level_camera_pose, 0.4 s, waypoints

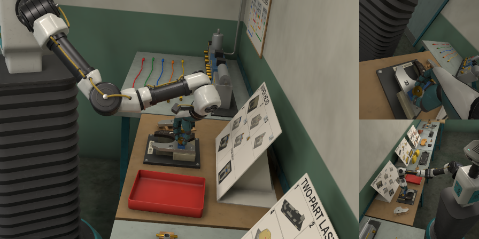R 67 683 1294, 0 100 1, -48 -1 88, 22, tips 14 28 124, 24 65 125, 7 66 124, -10 43 56, -22 42 51. Base. Camera 764, 4 42 90, 100 -9 0
R517671573500600501452499588022t500500500i500500500m500500500r500500500l500500500 B500500500

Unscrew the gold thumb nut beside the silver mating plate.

R517670574500600500508500600032t499496500i500505500m500506500 B500500501
